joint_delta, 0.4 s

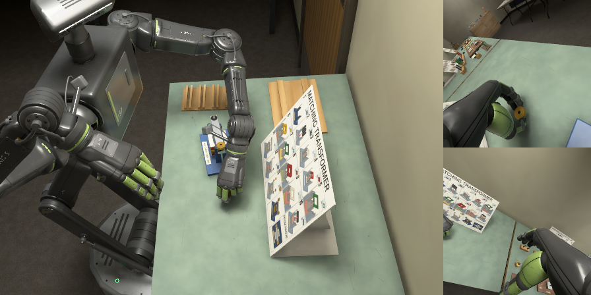R joints 35 115 14 107 118 -94 22, 286 -400 499, 0 0 -100, 100 0 0, 96, tips 15 -12 123, 21 106 124, 4 106 125, -13 107 122, -28 104 102. L joints 74 16 -98 88 94 -44 -34, 399 -85 26, 0 0 -100, 15 99 0, 22, tips 15 -28 124, 24 -65 125, 6 -65 125, -10 -40 61, -21 -39 55. Torso joints 445. Base. Camera 610 -888 1234, -17 62 -77, 98 19 -6

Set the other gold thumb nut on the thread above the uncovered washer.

Rt500500500i500500500 L532508514528512478525485t501490498i499505499m500505499r500499495l500499497 B500500500
